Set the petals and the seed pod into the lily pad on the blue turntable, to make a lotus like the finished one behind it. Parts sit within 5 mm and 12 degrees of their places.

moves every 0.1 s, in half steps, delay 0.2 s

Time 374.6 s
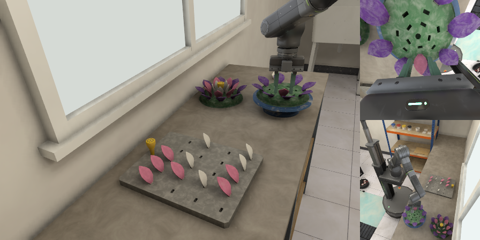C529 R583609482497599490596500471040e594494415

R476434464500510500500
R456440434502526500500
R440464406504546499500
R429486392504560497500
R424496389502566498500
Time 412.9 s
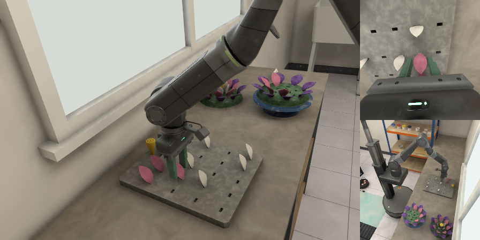C529 R486624400500600500447500415040e543499366

hold
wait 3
R502496500
R502482500
R502462500
R502430502
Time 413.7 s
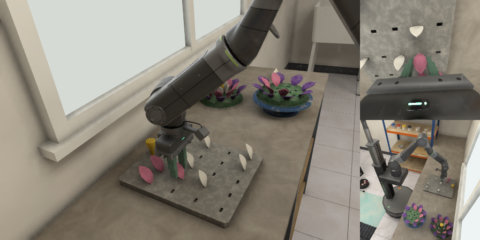C529 R486623400500600500447500415034e543499366

R507402505500502500500
R522386520500510500500
R541388539500520502500
R566412562500532502500
R584444579502540502500
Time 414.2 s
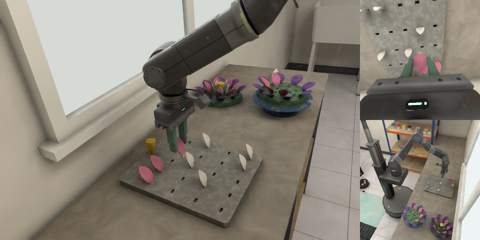C529 R489600402500600500443500418034e553489365

R594474589502544500500
R599490592502546500500
R599498594502548502500
R599498594504548501500
R599498594504546501500
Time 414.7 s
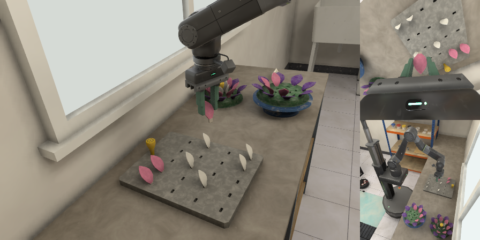C529 R512590425499600502416500446034e569480372

R601498592504546499500
R601500594504548499500
R599500594504548499500
R599498592504546499500
R599498592504546499500
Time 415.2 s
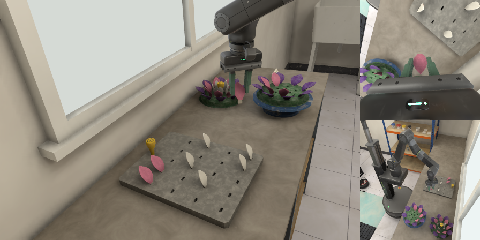C529 R539590451499600505401500488034e580479382

R599498592504548499500
R599500592504548499500
R600498590504546497500
R600498590504546497500
R598498590504546499500
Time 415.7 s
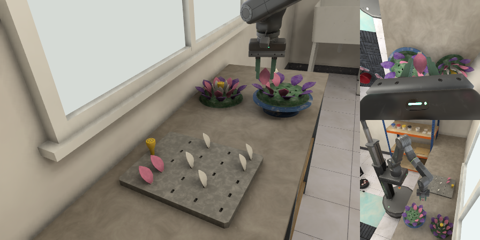C529 R566590476502600507405500532034e588482396

R598500590504542499500
R595510587504534497500
R586524578504524497500
R558544551502514498500
R530556525
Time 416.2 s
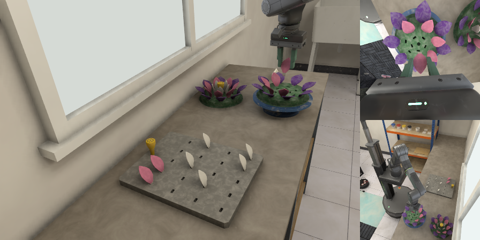C529 R592592501507600507424500565034e597491413

R509548506
R502532498
R499512496
hold
R500498498
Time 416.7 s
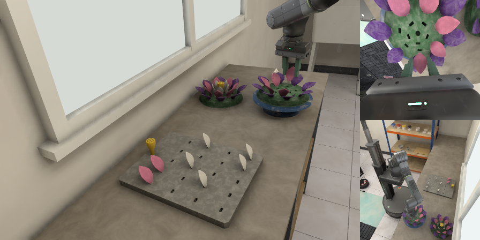C529 R598604507508599507427501568034e599499422

hold
hold
hold
R501498496
R499498494
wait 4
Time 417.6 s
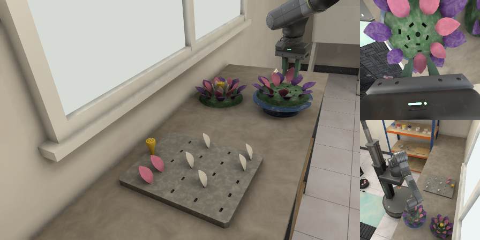C529 R598604506508599508426500568034e599499422

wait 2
R502500498
R504504497
R504506497
R501508496
R499510496
R500510498
R502508498
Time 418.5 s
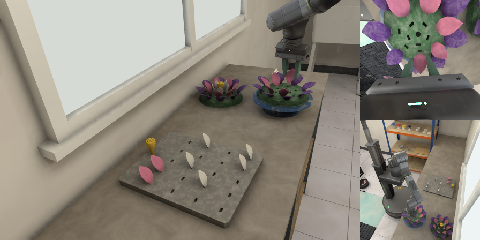C529 R598605506508599508426500568034e599499422

R502508498
R502508498
R500506498
R500502498
hold
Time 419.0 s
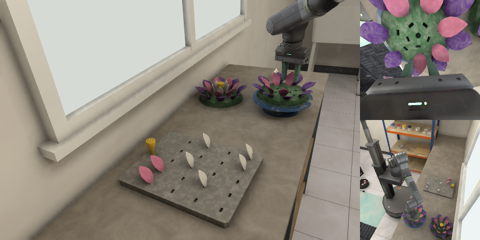C529 R598608506508599507426500568034e598501423

hold
R501498496500500500510
R502498498500500500506
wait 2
R501496496
R501484496
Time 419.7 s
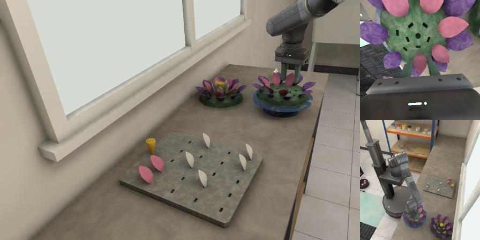C529 R598609506508599507426501568045e598501424

R497468496
R483448487500498502500
R465434470500494502500
R438444447500484500500
R410468431498470500500
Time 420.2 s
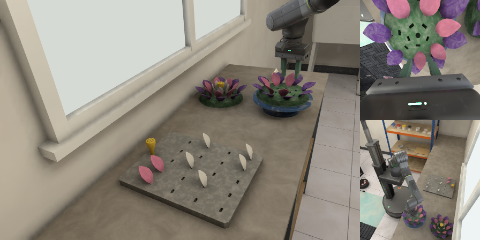C529 R597603505507599507426500567040e598498421

R398488421498460500500
R398496419498454502500
R397500417496450503500
R398498419496450501500
R398498419496450501500
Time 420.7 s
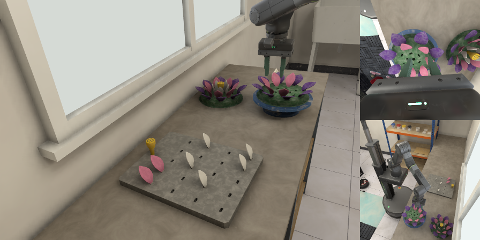C529 R574595488504600508410500543040e590488406

R398498419496450503500
R398498419496450501500
R397498417496452501500
R397498417496452501500
R398498419498450500500
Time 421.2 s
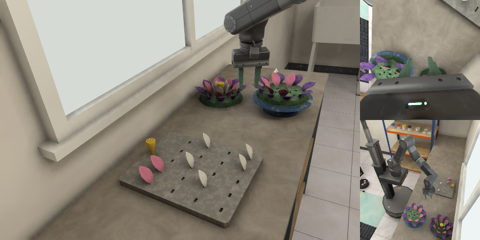C529 R546595466500600506400500497040e580484394

R398498419498450500500
R398500419496450499500
R400500419496450499500
R400498421496452499500
R400498421498452498500
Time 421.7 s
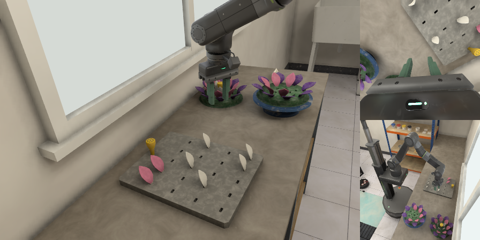C529 R517595444499600503412501452040e568485384

R400500421498452500500
R400504419498460500500
R402510422498470500500
R410530429498484500500
R422550438500494500500
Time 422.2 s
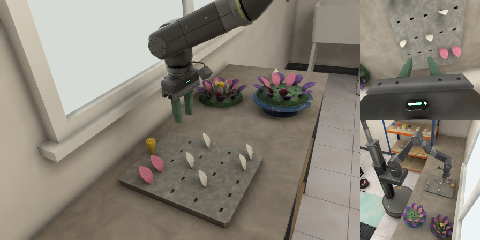C529 R490596423500600501441500419040e555491374

R446562458500498500500
R473562477
R492548491
R500530498
R502512500
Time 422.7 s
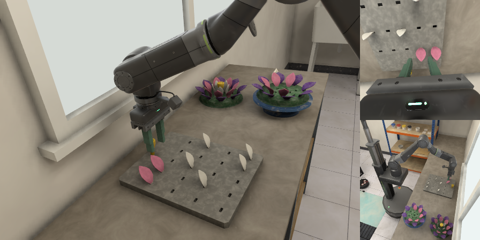C529 R472609409501600500448501415040e541502369

hold
hold
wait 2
R502500502
R505500503
hold
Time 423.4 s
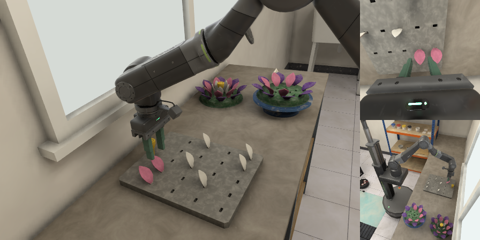C529 R471613408500600500447500415040e539504370

hold
hold
R502510500
R502524500
R502538500
R502542500
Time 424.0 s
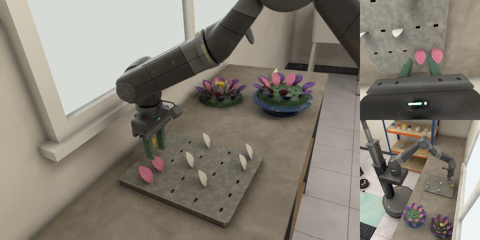C529 R472614409500600500447500415040e539505370

R502534500
R502522500
R502510500
hold
hold
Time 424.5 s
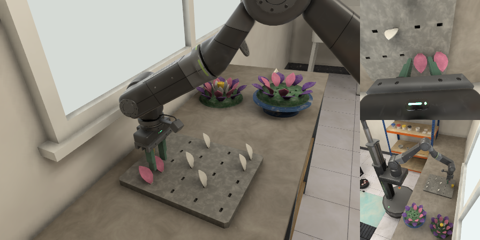C529 R472623409500600500447500415040e536509371

hold
R502498500500500500488
hold
hold
hold
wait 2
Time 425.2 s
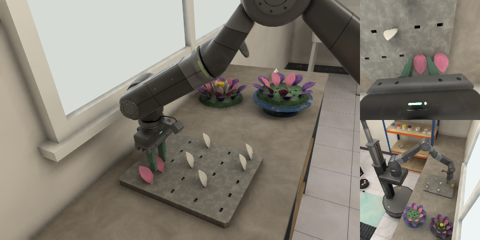C529 R472624409500600500447500415034e536509371

R502490500
R502476500
R502452500
R502422502
R512398508
R528386517
R552398532500508500500
